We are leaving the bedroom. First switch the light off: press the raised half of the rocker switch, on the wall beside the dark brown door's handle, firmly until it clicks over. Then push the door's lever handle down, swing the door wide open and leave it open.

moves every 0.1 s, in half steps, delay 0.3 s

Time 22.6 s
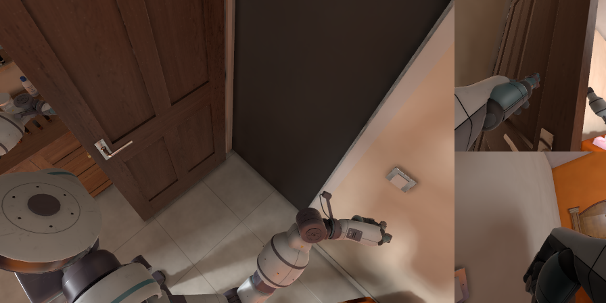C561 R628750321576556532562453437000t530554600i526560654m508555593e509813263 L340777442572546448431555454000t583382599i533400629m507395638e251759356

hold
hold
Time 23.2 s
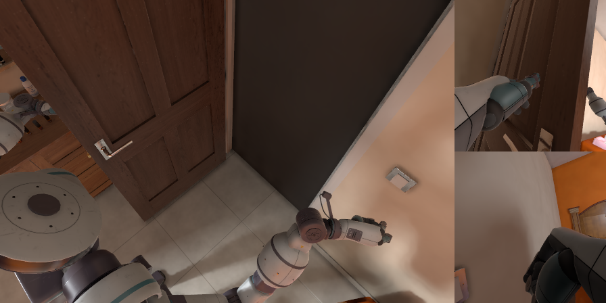C561 R628750321576556532562453437000t530554600i526560654m508555593e509813263 L340777442572546448431555454000t583382599i533400629m507395638e251759356

hold
hold
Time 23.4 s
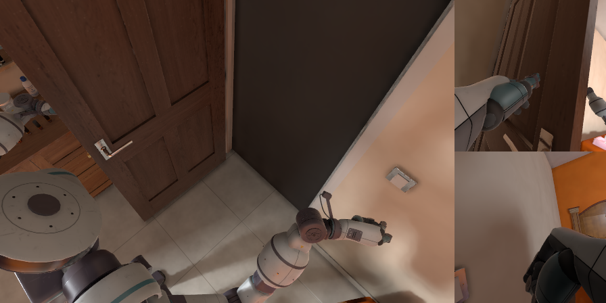C561 R628750321576556532562453437000t530554600i526560654m508555593e509813263 L340777442572546448431555454000t583382599i533400629m507395638e251759356

done
